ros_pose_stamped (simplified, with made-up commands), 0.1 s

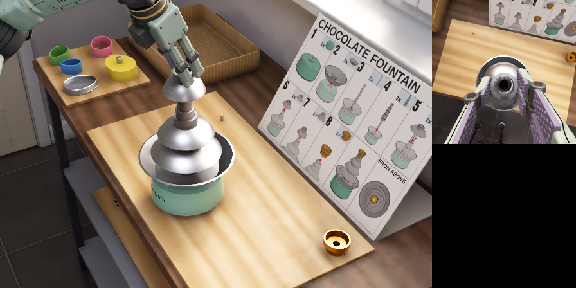R 698 -170 1176, 41 0 -91, 0 -100 0, 37. Base. Camera 95 -932 1767, 52 58 -62, 74 -67 0
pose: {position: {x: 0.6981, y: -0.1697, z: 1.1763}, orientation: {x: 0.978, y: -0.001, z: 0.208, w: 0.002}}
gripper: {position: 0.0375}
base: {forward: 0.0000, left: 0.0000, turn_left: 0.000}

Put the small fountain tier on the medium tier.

pose: {position: {x: 0.6982, y: -0.1693, z: 1.1624}, orientation: {x: 0.978, y: -0.001, z: 0.207, w: 0.002}}
gripper: {position: 0.0287}
